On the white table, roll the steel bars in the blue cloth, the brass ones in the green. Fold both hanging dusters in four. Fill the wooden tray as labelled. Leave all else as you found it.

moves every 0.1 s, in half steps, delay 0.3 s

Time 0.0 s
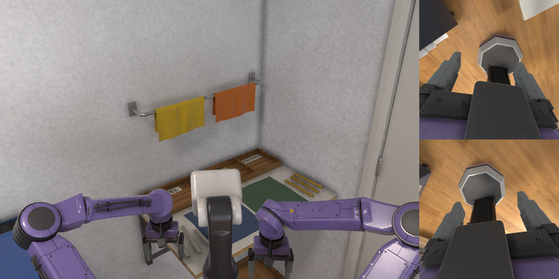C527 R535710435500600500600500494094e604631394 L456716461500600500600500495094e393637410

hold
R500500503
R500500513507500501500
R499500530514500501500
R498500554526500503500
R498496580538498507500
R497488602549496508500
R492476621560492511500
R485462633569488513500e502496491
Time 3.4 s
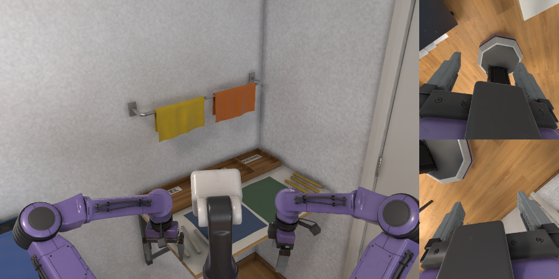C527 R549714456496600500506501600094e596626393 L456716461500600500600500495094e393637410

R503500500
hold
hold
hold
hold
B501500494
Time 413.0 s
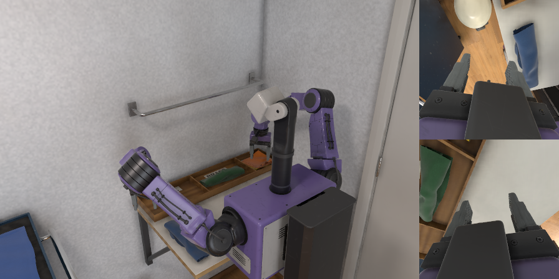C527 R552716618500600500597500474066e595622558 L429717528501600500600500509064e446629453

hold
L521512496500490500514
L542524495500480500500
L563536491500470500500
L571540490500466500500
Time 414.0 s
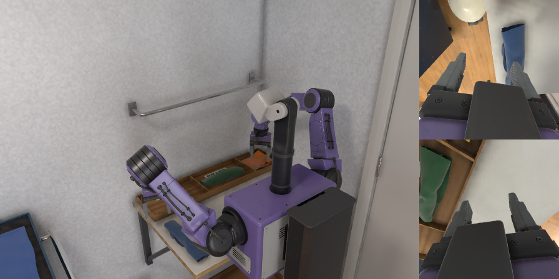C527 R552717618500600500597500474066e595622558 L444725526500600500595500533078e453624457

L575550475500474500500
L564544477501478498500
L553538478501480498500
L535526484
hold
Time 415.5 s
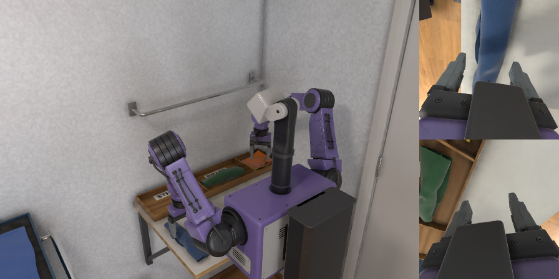C527 R552717618500600500597500474066e595622558 L465741519500600500582500557078e465620467

L507540495
L504540495
L501534498
L500522500
hold
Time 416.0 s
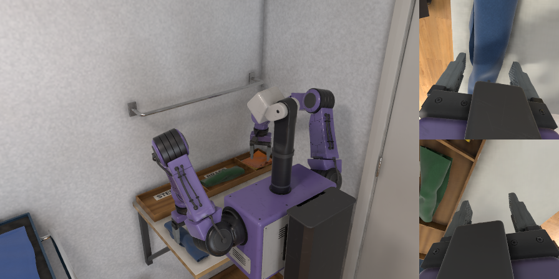C527 R552717618500600500597500474066e595622558 L468748519500600500582500557078e466622474

hold
hold
L501500498500500500460
L500500500500500500460
L500500500500500500460
L500500500500500500490
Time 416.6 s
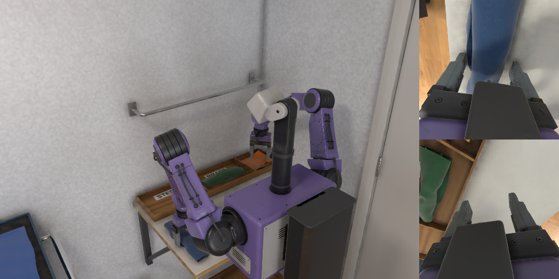C527 R552717618500600500597500474066e595622558 L468751518500600500582500557066e466623477

L500500500500500500490
L500500500500500500490
L500500500500500500490
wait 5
L502490501
L503482502
L505476504500498500500
L506476505500496500500
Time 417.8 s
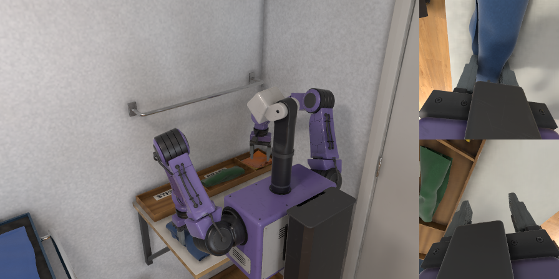C527 R552717618500600500597500474066e595622558 L468751519500600500582500557039e466623477

L509478505500492500500
L509476507500488500500
L511480509500486500500
L511484511500486500500
L511490509500488500500
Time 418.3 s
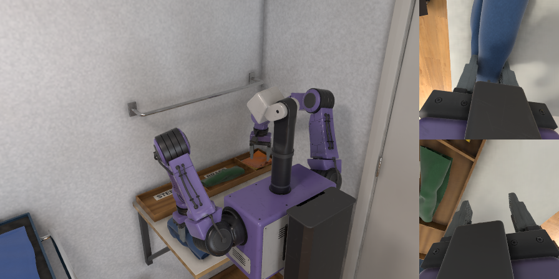C527 R552717618500600500597500474066e595622558 L469747519500600500580500560039e468621474

L508492509500490500500e502500504
L506494505e499502502
hold
hold
hold
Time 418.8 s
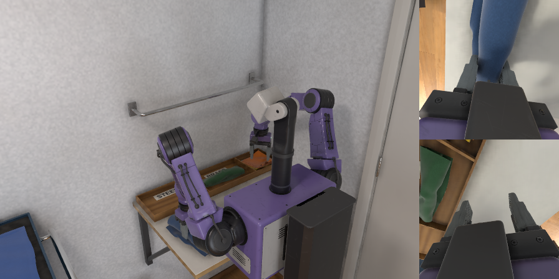C527 R552717618500600500597500474066e595622558 L471745521500600500574500567039e469620475

hold
L507494508500490500500
L512494514500480500500
L515492520500472500500
L517492521500470500500
L516490522500468500500
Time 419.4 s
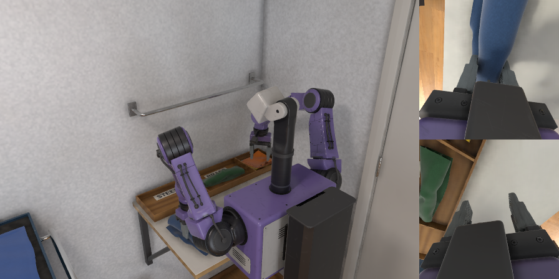C527 R552717618500600500597500474066e595622558 L472745523500600500570500572039e470620476

L514490524501468498500
L513490523501468498500
L511490524500468500500
L510490526500466500500
L511490529500464500500
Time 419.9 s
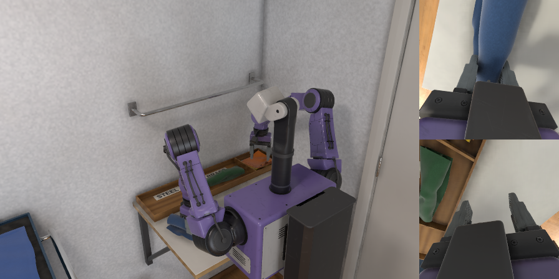C527 R552717618500600500597500474066e595622558 L475744527500600500554500584039e475620479

L509490530502464501500
L509488530502464501500
L507488531502464501500
L505486532501462498500
L501486534501460498500
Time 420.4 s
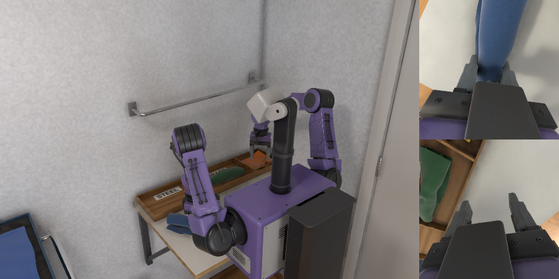C527 R552717618500600500597500474066e595622558 L477743533500600500531500595039e480621483

L501486534500460500500
L500484536500460500500e515506517
L499482537500460500500e515508517
L496480538501458498500e512508514
L493480538500458500500e514508514
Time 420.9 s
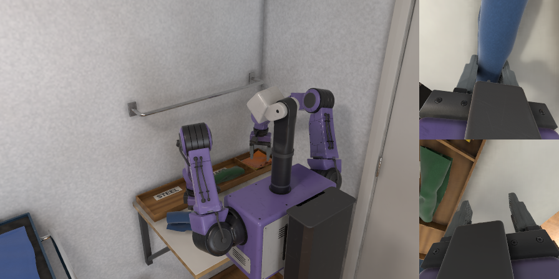C527 R552717618500600500597500474066e595622558 L477741540500600500504500600039e485622486

L490480538502458501500e506510515
L488480541502456501500e496510515
L484480543502456501500e494512518
L480480548503454500500e491516521
L473480550500456500500e486520522
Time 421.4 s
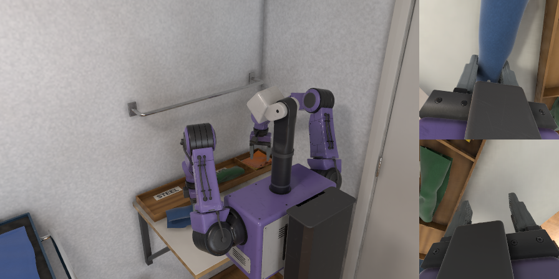C527 R552717618500600500597500474066e595622558 L476737548500600500474500596039e486623489

L469484552500460500500e485524526
L465486554500472500500e483526528
L461488556502482501500e484528530
L461490556
L461492556502496501500
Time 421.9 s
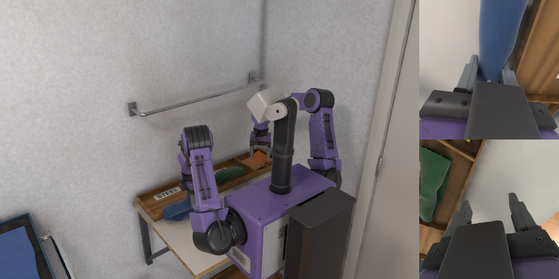C527 R552717618500600500597500474066e595622558 L470734560500600499445501584039e484628494

L462494554
L464496553
L466498550
L466498547
L468500544
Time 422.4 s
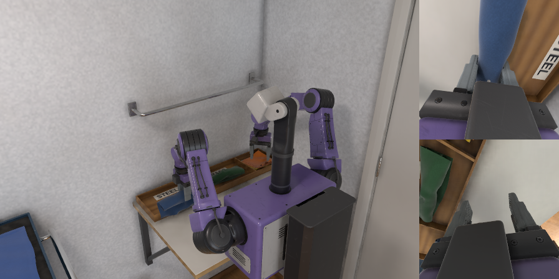C527 R552717618500600500597500474066e595622558 L462734570500600499443501582039e479635501

L469504542
L472508539
L475510539
L477512536
L480514532
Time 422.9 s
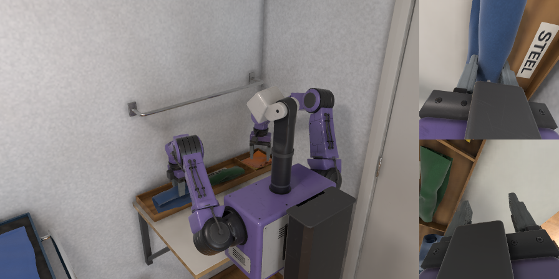C527 R552717618500600500597500474066e595622558 L456735579500600499443500582039e476644507

L481518528
L480520525
L481522524
L486522522
L487522520
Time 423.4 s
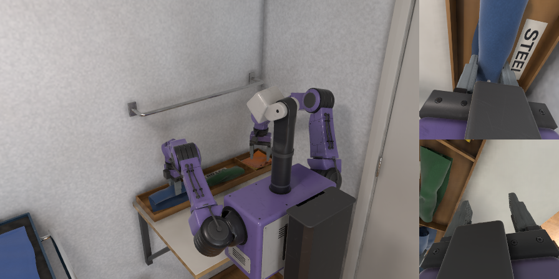C527 R552717618500600500597500474066e595622558 L451739586500600500443500582039e473653511

L489520517
L493514509
L496506505
hold
R501498498
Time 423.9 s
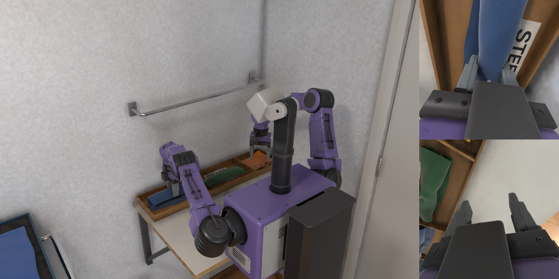C527 R552717618500600500597500474066e595622558 L448744590500600500443500582039e471662514

hold
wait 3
L501492498
hold
hold
hold
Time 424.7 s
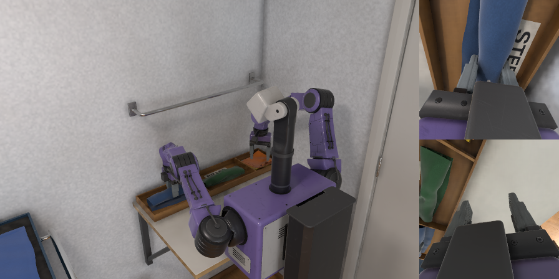C527 R552717618500600500597500474066e595622558 L448745590500600500443500582039e471663514

hold
L507496491
L513496480
L521496470
L526496464
L528496461
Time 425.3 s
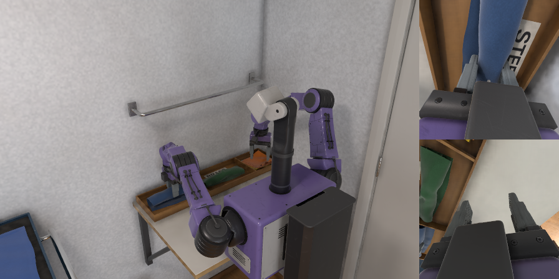C527 R552717618500600500597500474066e595622558 L449745589500600500443500582039e472660514

L526498460
L524498463
L522498469
L514496478
hold
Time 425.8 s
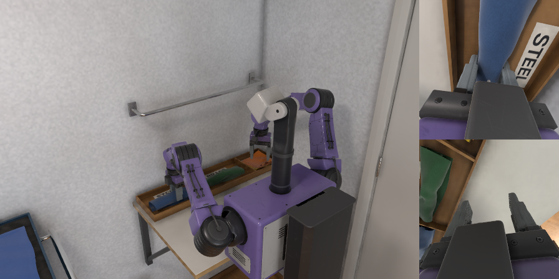C527 R552717618500600500597500474066e595622558 L454745581500600500443500582039e474651510

hold
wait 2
L498496506
L493496512
L488496519
L484496520
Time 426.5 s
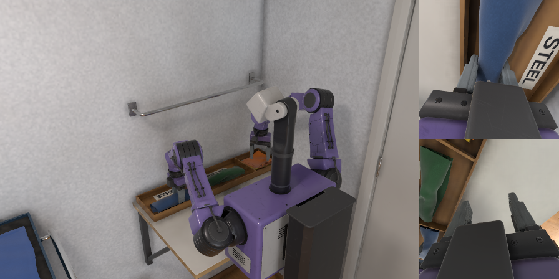C527 R552717618500600500597500474066e595622558 L456745579500600500443500582039e475648509

L484498520
L486500522
L487502520
L489504517
hold
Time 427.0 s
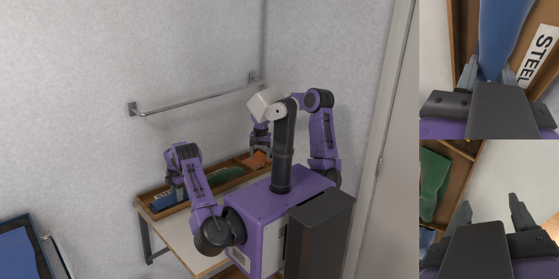C527 R552717618500600500597500474066e595622558 L453746584500600500443500582039e474653511

hold
hold
L500494500
hold
hold
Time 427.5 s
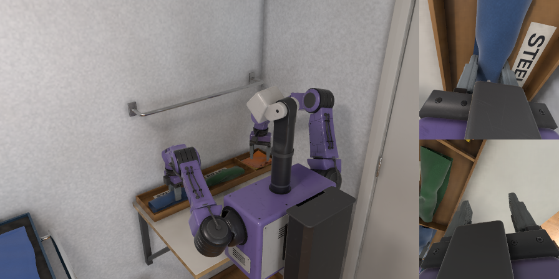C527 R552717618500600500597500474066e595622558 L451747586500600500443500582039e473657513

hold
hold
L502498497
L502502497
L504504495
L502506497
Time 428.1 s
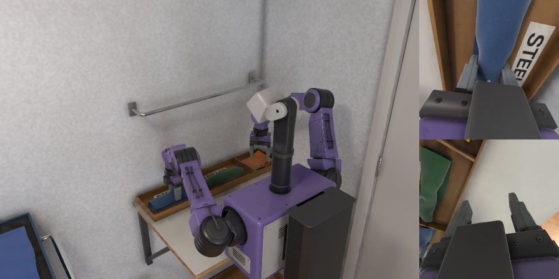C527 R552717618500600500597500474066e595622558 L451747586500600500443500582039e473657513

hold
hold
hold
hold
hold
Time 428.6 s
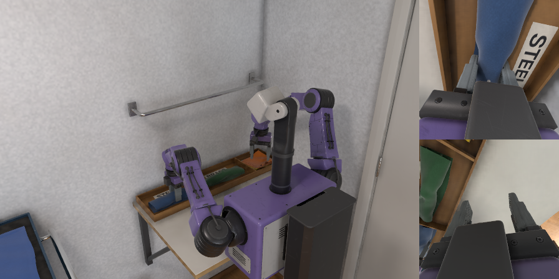C527 R552717618500600500597500474066e595622558 L452747586500600500443500582039e473657513

hold
L500500497500498500529
hold
L501498498
hold
L500496500
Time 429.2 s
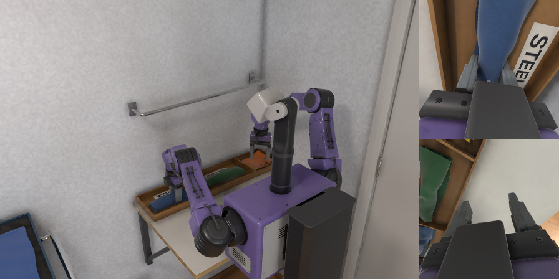C527 R552717618500600500597500474066e595622558 L451748586500600500443500582062e473657513

hold
hold
hold
L500476500
L500452500
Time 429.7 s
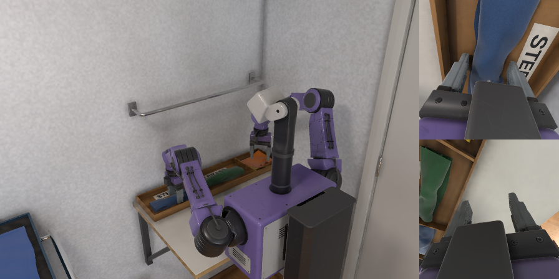C527 R552717618500600500597500474066e595622558 L451747585500600500442500582068e473657513

L502428497500502500500
L503424490500504500500
L506424479500510500500e499446469
L506430469500514500500
L506438454500524500500
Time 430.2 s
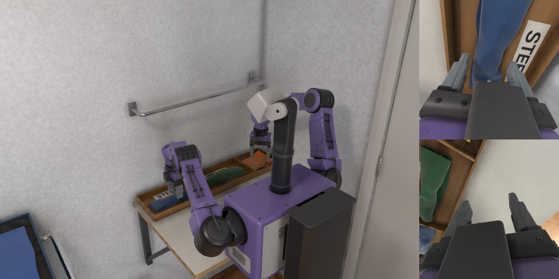C527 R552717618500600500597500474066e595622558 L452737585500600500443500582068e474651511

L503446438500532500500
L495454422498538499500
L491460411498542499500
L484466404498544499500
L483470398498546499500
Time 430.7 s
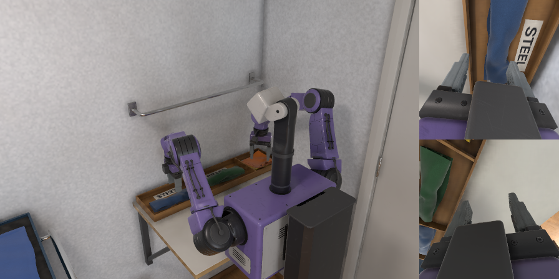C527 R552717618500600500597500474066e595622558 L452726575500600501458499591068e473637501

L485476399498548499500
L485480402497548500500
L488484409497548500500
L485486415497544500500e472472422
L488488422498542499500
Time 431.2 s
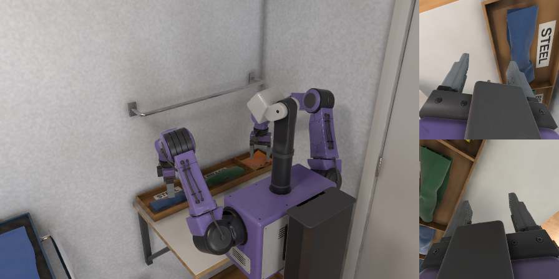C527 R552717618500600500597500474066e595622558 L449719556500600501489499599068e469625484

L486490428498538499500
L487494436500534500500
L487496442499532502500
L491498447499528502500
L493498454497526500500
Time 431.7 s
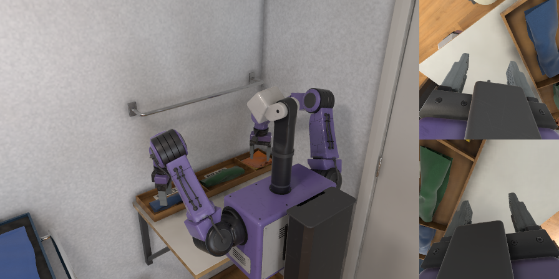C527 R552717618500600500597500474066e595622558 L446717538500600501521499598068e464620468

L495498468498518499500
hold
hold
hold
hold
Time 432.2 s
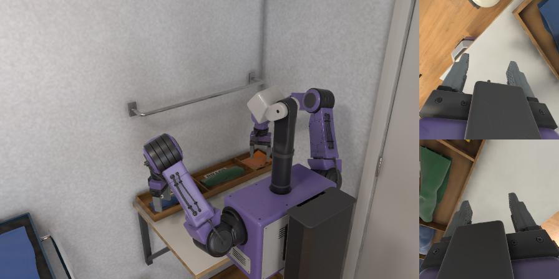C527 R552717618500600500597500474066e595622558 L445716531500600500534500594068e462619460

hold
hold
hold
hold
hold
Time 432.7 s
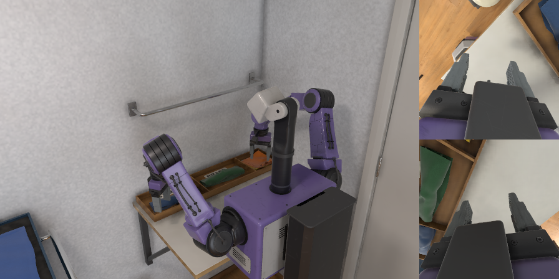C527 R552717618500600500597500474066e595622558 L445716531500600500534500594068e462620460

hold
hold
hold
hold
hold
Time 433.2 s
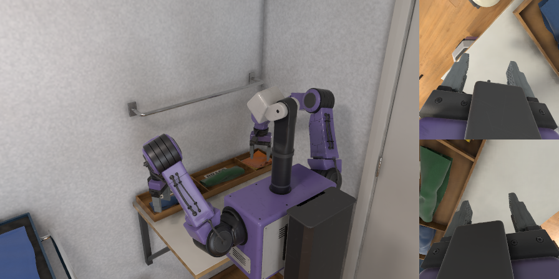C527 R552717618500600500597500474066e595622558 L445717531500600500534500594068e462620460

done
